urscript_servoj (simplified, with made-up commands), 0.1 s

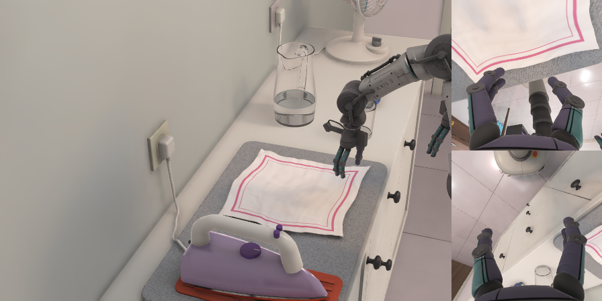R joints 142 -5 51 100 -32 -55 -25, 274 25 934, 0 0 -100, 0 100 0, 83, tips 0 -50 96, 8 49 97, -8 49 97. L joints 143 -13 -30 107 36 -51 68, 322 260 921, -1 1 -100, 37 -93 -1, 53, tips 0 33 96, 8 -32 97, -8 -32 97. Torso joints 258. Camera -718 970 1760, 78 -31 -54, -39 -92 -4
right: servoj([2.4721, -0.0833, 0.8820, 1.7461, -0.5654, -0.9585, -0.4331])
right: rq_move(0)
right: set_thumb([0.000, -0.050, 0.096])
right: set_index([0.008, 0.049, 0.097])
right: set_middle([-0.008, 0.049, 0.097])
left: servoj([2.5024, -0.2305, -0.5299, 1.8658, 0.6228, -0.8894, 1.1903])
left: rq_move(92)
left: set_thumb([0.000, 0.033, 0.096])
left: set_index([0.008, -0.032, 0.097])
left: set_middle([-0.008, -0.032, 0.097])
set_torso([0.258])

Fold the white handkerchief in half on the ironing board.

right: servoj([2.4701, -0.0840, 0.8803, 1.7474, -0.5668, -0.9550, -0.4325])
left: servoj([2.4511, -0.2677, -0.4466, 1.7458, 0.5950, -0.9125, 1.5059])
left: rq_move(128)
left: set_thumb([0.000, 0.027, 0.096])
left: set_index([0.008, -0.022, 0.096])
left: set_middle([-0.008, -0.022, 0.096])
set_torso([0.259])
